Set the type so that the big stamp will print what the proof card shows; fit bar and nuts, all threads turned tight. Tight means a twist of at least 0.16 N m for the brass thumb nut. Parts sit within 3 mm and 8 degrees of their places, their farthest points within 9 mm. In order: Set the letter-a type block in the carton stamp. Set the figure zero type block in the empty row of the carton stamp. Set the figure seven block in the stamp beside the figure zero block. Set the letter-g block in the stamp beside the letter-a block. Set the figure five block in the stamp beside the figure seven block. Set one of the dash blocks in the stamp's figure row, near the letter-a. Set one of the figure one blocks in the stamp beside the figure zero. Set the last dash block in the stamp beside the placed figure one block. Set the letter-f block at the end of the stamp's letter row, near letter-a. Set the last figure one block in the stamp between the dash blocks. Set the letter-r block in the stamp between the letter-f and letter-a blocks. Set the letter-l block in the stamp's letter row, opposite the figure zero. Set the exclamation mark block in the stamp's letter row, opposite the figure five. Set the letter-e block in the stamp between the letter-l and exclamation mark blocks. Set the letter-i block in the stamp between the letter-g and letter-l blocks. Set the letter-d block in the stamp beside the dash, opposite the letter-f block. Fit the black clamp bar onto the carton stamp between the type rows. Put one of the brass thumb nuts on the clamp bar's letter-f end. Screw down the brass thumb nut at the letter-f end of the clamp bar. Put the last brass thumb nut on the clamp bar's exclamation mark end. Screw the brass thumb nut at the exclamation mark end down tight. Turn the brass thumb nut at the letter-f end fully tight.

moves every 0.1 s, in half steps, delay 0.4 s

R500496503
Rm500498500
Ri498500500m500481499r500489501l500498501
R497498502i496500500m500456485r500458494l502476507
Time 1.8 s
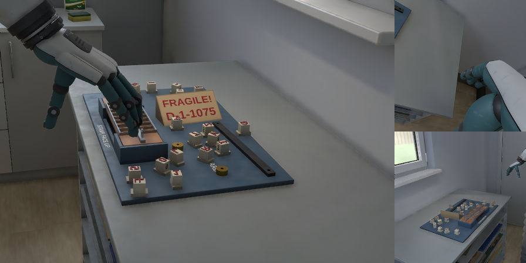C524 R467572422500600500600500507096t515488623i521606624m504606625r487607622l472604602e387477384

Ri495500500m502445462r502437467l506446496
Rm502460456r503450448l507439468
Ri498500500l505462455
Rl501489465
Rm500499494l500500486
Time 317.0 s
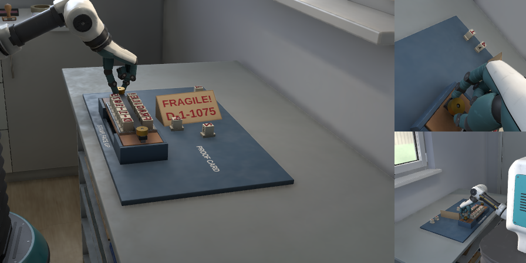C524 R455613574499600501583500555008t507531624i521563625m507544569r490542562l478541556e360587557

Rt501496500i499504500
Rt497497500i503503500
Rt491500500i509500500
Rt486504500i513495500
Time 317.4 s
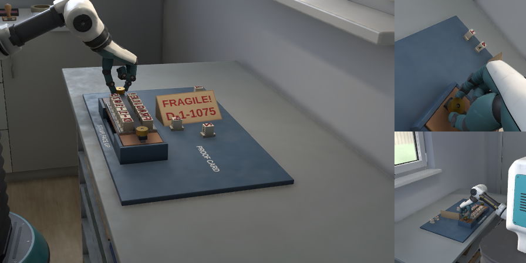C524 R455613574499600500583500555011t514529625i516566625m507544569r490542562l478541556e360587557

Rt487507500i513493500
Rt493508499i506492499
Rt502510499i499492499
Rt507511499i494490498
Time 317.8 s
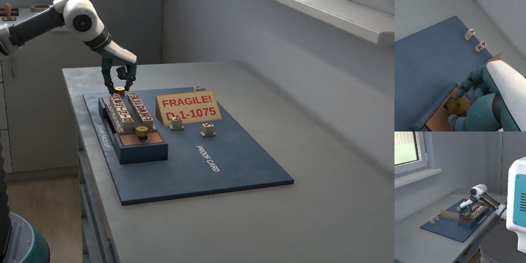C524 R455613574499600500583500555016t511526625i519569625m507544569r490542562l478541556e360587557

Rt508509499i494491498
Rt509506500i496494498
Ri496494498
Rt510505499i496494498
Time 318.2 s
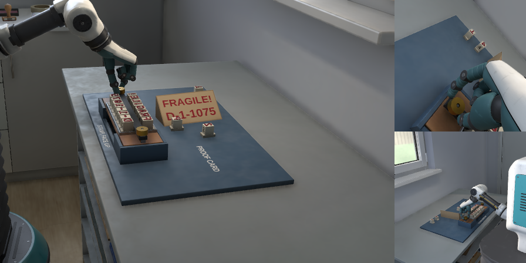C524 R455613574499600500583500555002t499535624i530560625m507544569r490542562l478541556e360587557

Rt511505498i495494497
Rt512506498i494494497
Rt512507498i494494497
Rt511508497i494493497
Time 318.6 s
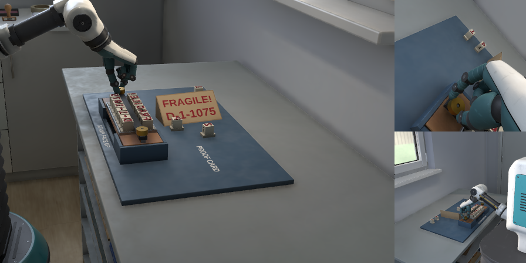C524 R455613574500600500583500555002t502535625i526560625m507544569r490542562l478541556e360587557

Rt510509497i495491497
Rt508510497
Rt503498500i498502500
Rt501496500i500505500
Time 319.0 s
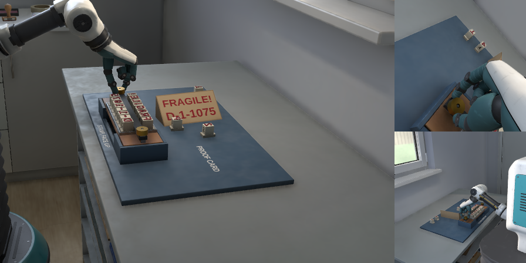C524 R455613574499600501583500555008t507531624i521563626m507544569r490542562l478541556e360587557

Rt499496500i502504500
Rt493498500i507501500
Rt487503500i511497500
Rt486507500i513493500
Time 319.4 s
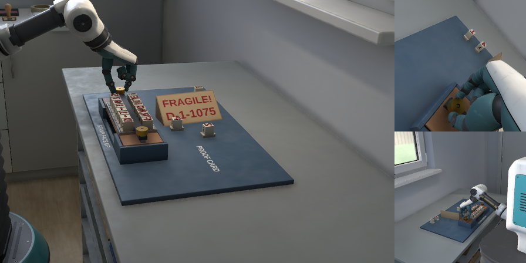C524 R455613574499600500583500555011t514529624i515565625m507544569r490542562l478541556e360587557

Rt491508500i509492500
Rt498509499i502492499
Rt505510499i496491498
Rt508510499i494490497
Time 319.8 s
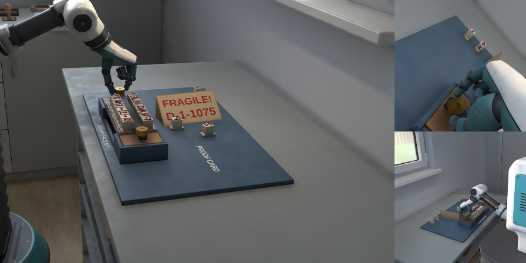C524 R455613574499600500583500555015t508526624i522568625m507544569r490542562l478541556e360587557

Rt509506500i495493498
Ri496494498
Rt509505499i495494498
Rt511505499i495494498
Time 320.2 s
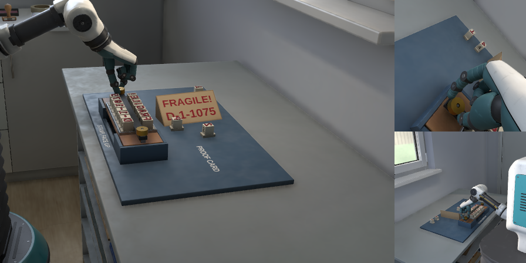C524 R455613574499600500583500555001t500536624i529559625m507544569r490542562l478541556e360587557

Rt511506498i494494497
Rt512507498i494494497
Rt511508497i494493497
Rt511509497i495492497
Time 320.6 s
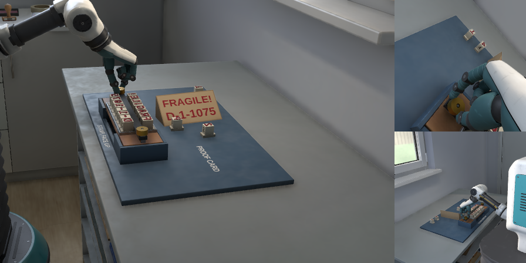C524 R455613574499600500583500555003t502534624i526560626m507544569r490542562l478541556e360587557

hold
Rt504499500i498501500
Rt502496500i499504500
Rt500496500i500504500
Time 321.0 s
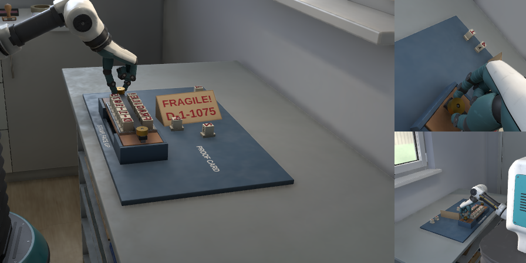C524 R455613574499600501583500555010t511530624i518565625m507544569r490542562l478541556e360587557

Rt496497500i504502500
R498498501t490501500i510499500
Rt486505500i513495500
Rt487508500i511493500
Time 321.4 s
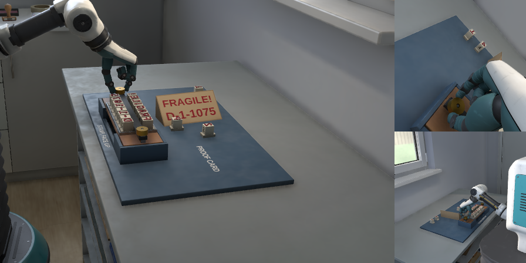C524 R455613574499600500583500555015t514527624i515568625m507544569r490542562l478541556e360587557

Rt495509500i505492500
Rt503510499i498491498
Rt508511499i494490498
Rt509506500
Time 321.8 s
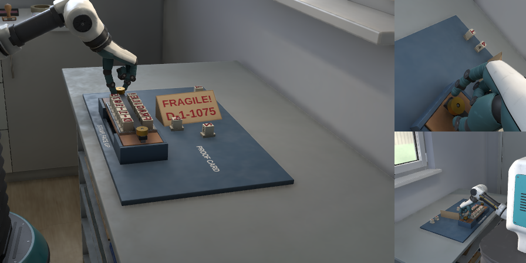C524 R455614574499600500583500555012t502528625i527566626m507544569r490542562l478541556e360587557

hold
Rt509505499i496494497
Rt510505498i495494497
Rt511505498i494494497
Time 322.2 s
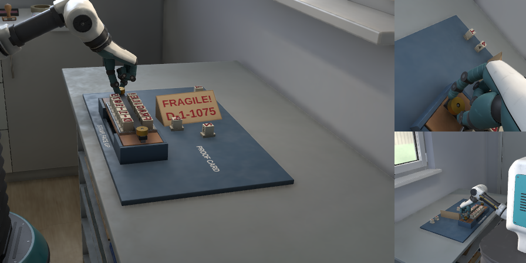C524 R455613574499600500583500555001t501536625i528559626m507544569r490542562l478541556e360587557

Rt511506498i494494497
Rt511508498i494493497
Rt511509497i495492497
Ri496491497
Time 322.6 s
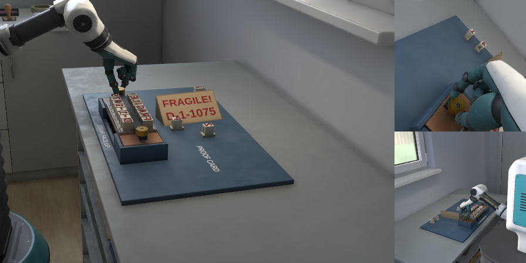C524 R455614574499600501583500555005t504533624i524562626m507544569r490542562l478541556e360587557

Rt504500500i496500500
Rt502497500i498503500
Rt501496500i499504500
Rt498497500i502503500
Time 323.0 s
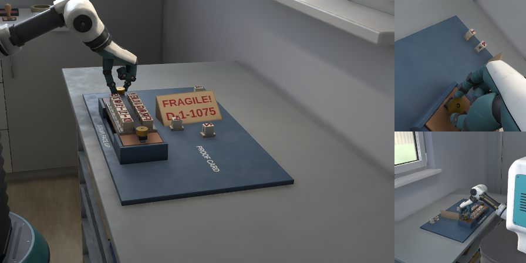C524 R455614574499600500583500555010t512530624i517565625m507544569r490542562l478541556e360587557

Rt492499500i508500500
Rt487504500i513496500
Rt486507500i513493500
Rt492508499i508493499
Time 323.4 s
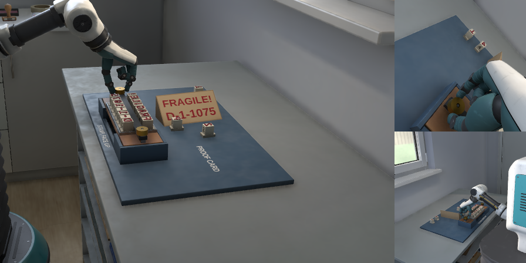C524 R455613573499600500583500555016t514526624i515569625m507544569r490542562l478541556e360587557

Rt500509499i500492499
Rt507510499i495490498
Rt508510499i494490498
Rt509506500i496493498
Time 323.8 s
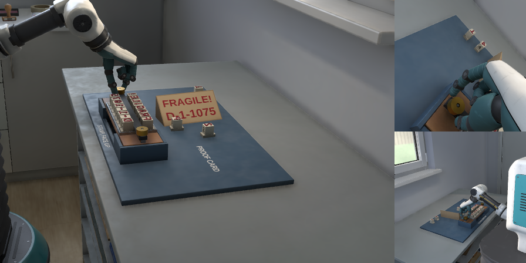C524 R455613573499600500583500555009t499530625i529564626m507544569r490542562l478541556e360587557

Ri496494498
Rt509505499i495494497
Rt510505498i494495497
Rt511506498i494494497
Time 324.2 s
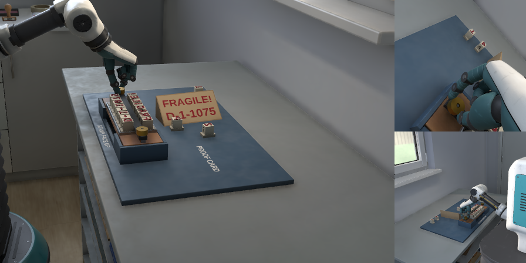C524 R455613574499600500583500555001t501536624i528559625m507544569r490542562l478541556e360587557

Rt512507498i494493497
Rt512508498i495492498
Ri496492497
Rt508510497i497491497
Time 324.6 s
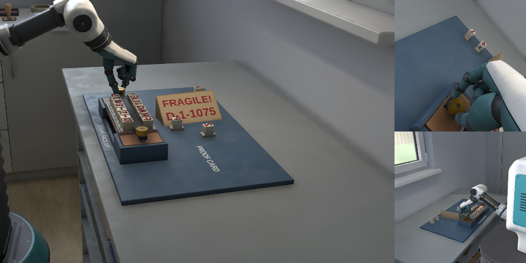C524 R455614574499600500583500555005t504533624i524562625m507544569r490542562l478541556e360587557

Rt503499500i498501500
Rt502496500i499504500
Rt500496500i501504500
Rt494498500i505502500
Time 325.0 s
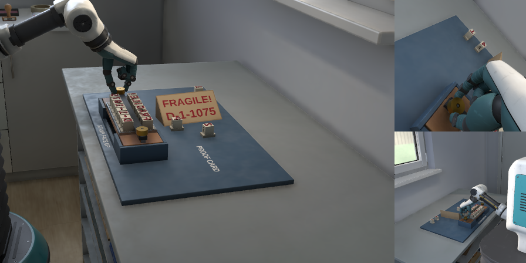C524 R455614574499600500583500555010t513530625i516565625m507544569r490542562l478541556e360587557

Rt489502500i511498500
Rt486506500i514494500
Rt489508499i510492499
Rt496508499i503492499
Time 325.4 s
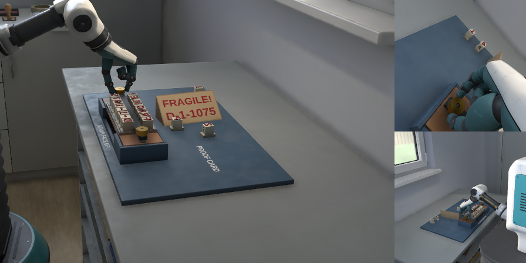C524 R455613573499600500583500555016t513526625i517569626m507544569r490542562l478541556e360587557

Rt504509499i497491498
Rt508510499i494490498
Rt509506500i495493498
hold
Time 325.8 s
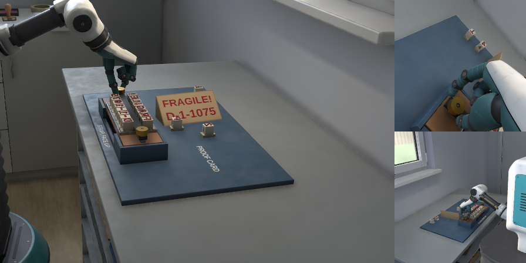C524 R455614574499600500583500555004t499533624i530561625m507544569r490542562l478541556e360587557

Rt509505500i495494498
Rt510505499
Rt511506498i494494497
Rt512507498i494494497
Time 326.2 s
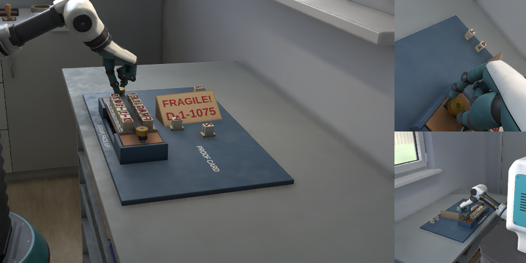C524 R455613574500600500583500555002t501535624i527559625m507544569r490542562l478541556e360587557

Rt512508498i494493497
Rt511509497i495492497
Rt509510497i496491497
Rt504500500i497500500
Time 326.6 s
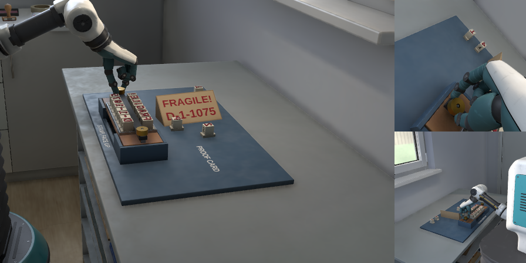C524 R455613574499600501583500555006t505532624i523562626m507544569r490542562l478541556e360587557

Rt502497500i499503500
Rt501496500i500504500
Rt497497500i503503500
Rt491500500i509500500
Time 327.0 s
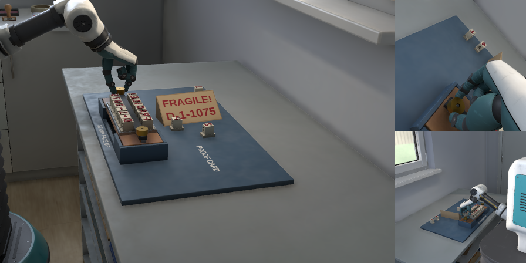C524 R455614574499600500583500555010t513530625i516565625m507544569r490542562l478541556e360587557

Rt486505500i513495500
Rt487508500i513493500
Rt493508499i506492499
Rt502509499i499492499
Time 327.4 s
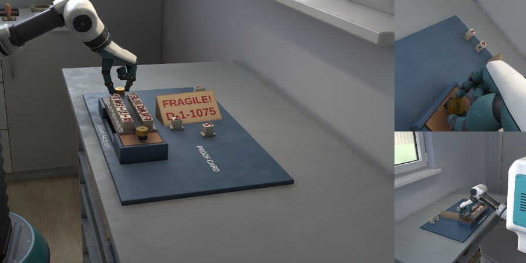C524 R455614573499600500583500555016t512526625i517569626m507544569r490542562l478541556e360587557

Rt508510499i495490498
Rt508509499i494491498
Rt509505500i496493498
Ri495494498
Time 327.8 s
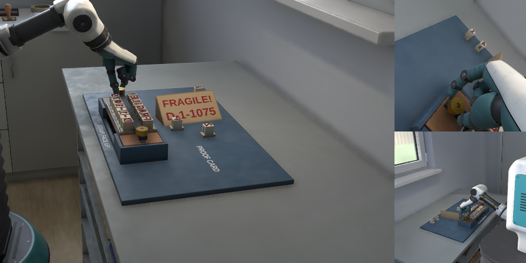C524 R455614574499600500583500555004t498534624i531561625m507544569r490542562l478541556e360587557

Rt510505499i495494497
Rt511505498i494494497
Rt512506498i494494497
Rt512507498i494493497
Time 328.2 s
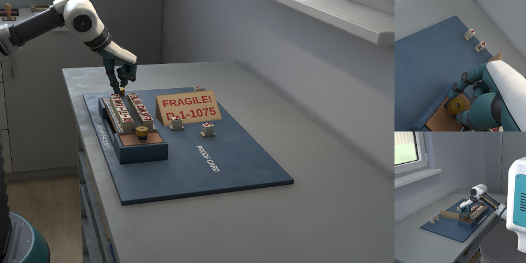C524 R455613574500600500583500555002t501535624i527559626m507544569r490542562l478541556e360587557

Rt511509497i495492497
Rt510510497i496491497
hold
Rt502498500i498502500
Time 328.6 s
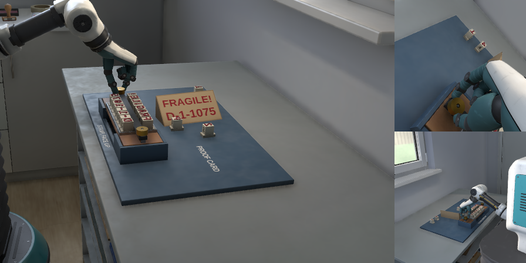C524 R455614574499600501583500555008t507531624i522563626m507544569r490542562l478541556e360587557

Rt501496500i500505500
Rt498496500i501504500
Rt493498500i506501500
Rt488503500i512497500
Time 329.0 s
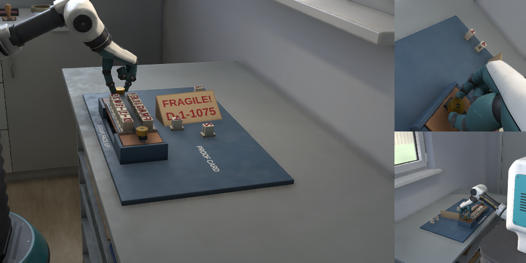C524 R455614574499600500583500555010t514530624i515565625m507544569r490542562l478541556e360587557

Rt486507500i513493500
Rt491508500i509492500
Rt498509499i502492499
Rt505510499i496491498
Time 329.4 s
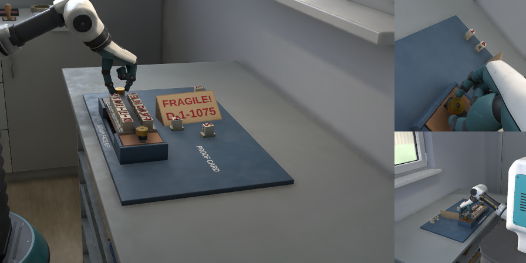C524 R455613573499600500583500555015t507526625i522568626m507544569r490542562l478541556e360587557

Rt508510499i494490498
Rt509506500i495493498
hold
Rt510505499i496494497
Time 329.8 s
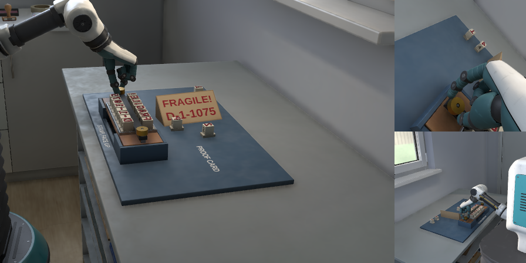C524 R455614574499600500583500555002t499535624i530560625m507544569r490542562l478541556e360587557

Rt511505498i495494497
Rt512506498i494494497
Rt511507498i493494497
Rt511508497i494493497
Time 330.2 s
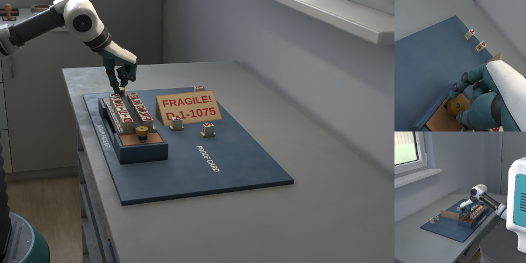C524 R455613574500600500583500555002t501535625i527559626m507544569r490542562l478541556e360587557

Rt510509497i495492497
Rt509510497
Rt503499500i497501500
Rt502496500i499504500
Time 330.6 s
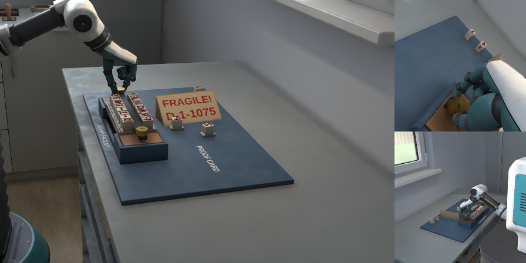C524 R455614574499600500583500555009t509531624i519564625m507544569r490542562l478541556e360587557

Ri500504500
Rt496497500i504502500
Rt490501500i510499500
Rt485505500i513495500
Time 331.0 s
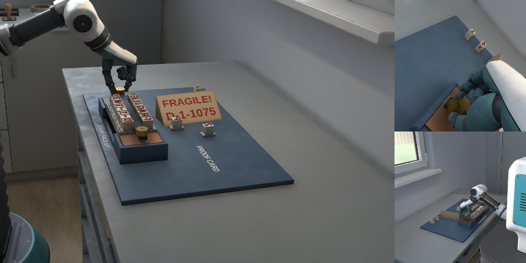C524 R455614574499600500583500555012t514529624i515566625m507544569r490542562l478541556e360587557

Rt488508500i512493500
Rt495508500i505492500
Rt503510499i498491498
Rt508511499i494490498
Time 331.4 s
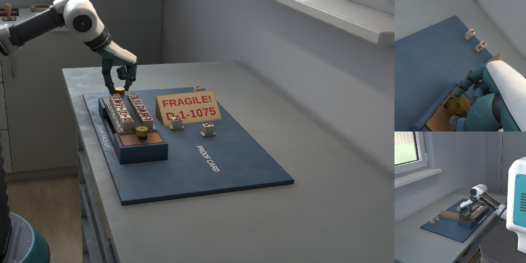C524 R455613573499600500583500555015t507526624i523568625m507544569r490542562l478541556e360587557

Rt509507500
Ri496493498
Rt509505499i496494497
Rt510505498i495494497
